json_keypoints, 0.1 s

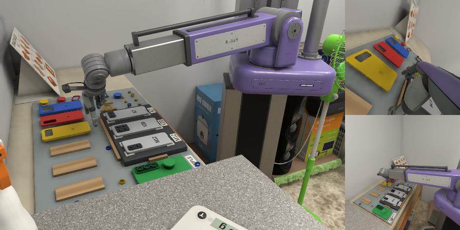R 248 -614 77, 0 1 -100, -87 -50 -1, 84, tips 15 -2 122, 24 97 121, 6 97 123, -9 32 78, -18 32 70. Base. Camera 1094 -257 526, -89 -8 -45, -9 100 0
{"arm": {"points": [247.2, -616.0, 196.8, 293.1, -588.6, 77.3, 202.4, -640.4, 76.2], "thumb": [14.9, -2.4, 121.8], "index": [24.1, 97.0, 121.2], "middle": [6.4, 97.2, 122.9], "ring": [-8.5, 31.6, 78.2], "little": [-18.0, 32.4, 69.8]}, "base": [0.0, 0.0, 0.000]}

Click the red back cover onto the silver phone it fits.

{"arm": {"points": [224.3, -669.3, 195.8, 270.0, -642.9, 76.0, 179.1, -694.8, 75.6], "thumb": [14.8, -2.4, 121.8], "index": [24.1, 97.3, 121.1], "middle": [6.4, 97.4, 122.9], "ring": [-8.5, 31.5, 77.7], "little": [-17.5, 32.2, 69.9]}, "base": [0.1, 0.0, 0.000]}
